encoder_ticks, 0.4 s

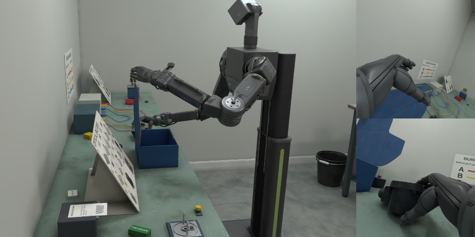R joints 6 15 9 71 114 -46 -80, 563 -247 51, 56 62 -55, 68 4 73, 81, tips 13 -10 103, 17 88 104, 3 90 105, -10 90 102, -23 87 86. L joints 52 44 -43 100 111 -28 19, 573 64 404, -4 -96 -29, -90 16 -41, 81, tips 13 10 103, 18 -89 104, 3 -89 105, -11 -90 102, -24 -88 86. Torso joints 780. Base. Camera 718 1725 655, -17 -95 -26, -98 18 2
2118,2221,2154,2860,3339,1530,1137,81,13,-10,103,17,88,104,3,90,105,-10,90,102,-23,87,86,2640,2549,1561,3188,3308,1734,2260,81,13,10,103,18,-89,104,3,-89,105,-11,-90,102,-24,-88,86,780,0,0,2048

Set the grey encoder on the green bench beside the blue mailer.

2072,2249,2187,2898,3357,1503,1154,81,12,-10,103,18,90,104,3,90,105,-10,89,102,-23,88,86,2640,2549,1561,3188,3307,1734,2260,81,13,10,103,18,-89,104,3,-89,105,-11,-90,102,-24,-88,86,780,0,0,2048
